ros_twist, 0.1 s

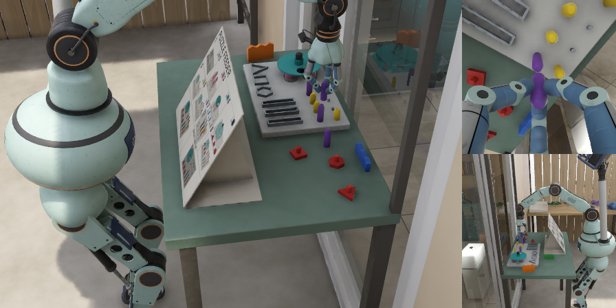R 602 -17 136, 2 2 -100, 100 3 2, 13, tips 0 -14 146, 12 7 146, -13 8 146. Base. Camera 219 -1295 978, 7 77 -63, 99 -12 -3

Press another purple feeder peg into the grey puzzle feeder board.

twist: {linear: {x: 0.099, y: 0.193, z: -0.080}, angular: {x: 0.00, y: -0.03, z: -0.67}}
gripper: {position: 0.000}
thumb: {thumb_x: 0.000, thumb_y: 0.000, thumb_z: 0.000}
index: {index_x: 0.000, index_y: 0.000, index_z: 0.000}
middle: {middle_x: -0.011, middle_y: -0.001, middle_z: 0.003}
cmd_vel: {linear: {x: 0.000, y: 0.000}, angular: {z: 0.00}}
